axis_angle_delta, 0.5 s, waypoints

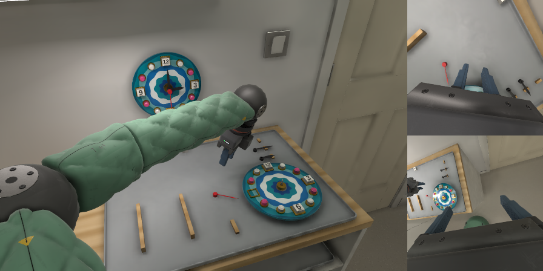R 596 -506 351, 36 10 -93, -17 -97 -17, 110. L 842 -95 80, 23 13 -96, 47 -88 -1, 31. Camera 329 244 583, 73 -38 -57, -47 -88 -2

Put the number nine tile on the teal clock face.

right position: 0.0 0.0 0.0
left position: 12.4 4.1 -0.9; rotation: 0.05 -0.31 -0.95 33.0
